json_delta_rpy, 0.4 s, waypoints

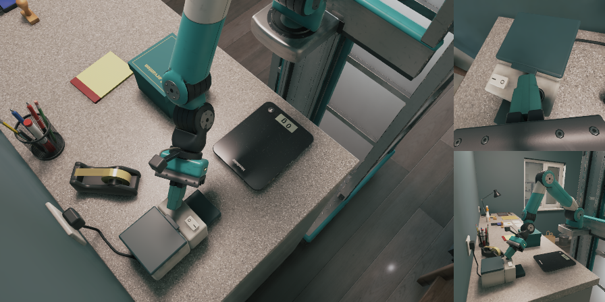R 756 46 100, 71 41 -57, 47 -88 -5, 0. Camera 864 316 856, -32 -33 -89, -72 69 0

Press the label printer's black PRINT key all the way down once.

{"arm": {"position": {"x": -0.6, "y": -0.5, "z": -8.5}}}
